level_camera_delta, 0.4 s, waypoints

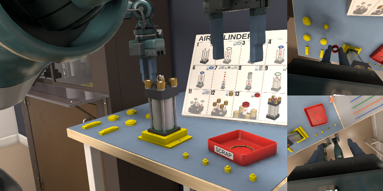R 158 59 529, 1 100 0, 49 0 -87, 78. L 4 159 931, 0 100 1, 70 0 -71, 23. Base. Camera 310, -2 22 97, 100 8 0

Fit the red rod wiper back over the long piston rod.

R500500500 L517437424500462500499 B500500500
